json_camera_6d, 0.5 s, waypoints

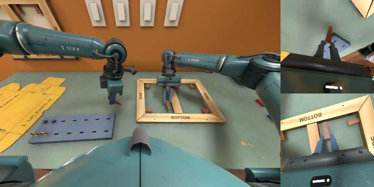R 140 32 486, 0 98 20, -100 0 1, 19. L -127 26 412, -26 74 62, 39 67 -63, 19. Base. Head 0 47. Camera 1216, 0 -68 -73
{"right": {"position": [0.140, 0.032, 0.486], "rotation": [-0.011, 0.205, -0.979, -1.000, -0.002, 0.010], "gripper": 0.019}, "left": {"position": [-0.127, 0.026, 0.412], "rotation": [0.882, -0.082, 0.464, 0.394, 0.668, -0.631], "gripper": 0.019}, "base": [0.000, 0.000, 0.000], "head": [0.000, 0.822]}

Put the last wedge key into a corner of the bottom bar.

{"right": {"position": [0.139, 0.032, 0.487], "rotation": [-0.011, 0.205, -0.979, -1.000, -0.002, 0.011], "gripper": 0.000}, "left": {"position": [-0.110, 0.014, 0.433], "rotation": [0.966, 0.154, -0.208, -0.254, 0.710, -0.657], "gripper": 0.000}, "base": [0.000, 0.000, 0.000], "head": [0.000, 0.821]}
